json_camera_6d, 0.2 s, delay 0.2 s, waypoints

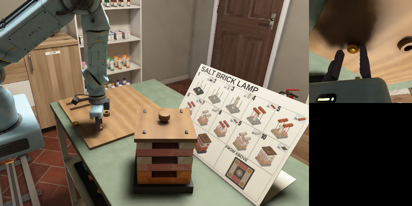R -219 73 950, -2 89 45, -8 -45 89, 37. Base. Camera 544, 2 -89 -46
{"arm": {"position": [-0.219, 0.073, 0.950], "rotation": [-0.997, 0.016, -0.078, -0.077, -0.450, 0.890], "gripper": 0.037}, "base": [0.000, 0.000, 0.000]}

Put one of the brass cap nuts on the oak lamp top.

{"arm": {"position": [-0.218, 0.085, 0.956], "rotation": [-0.997, 0.017, -0.077, -0.076, -0.450, 0.890], "gripper": 0.037}, "base": [0.000, 0.000, 0.000]}
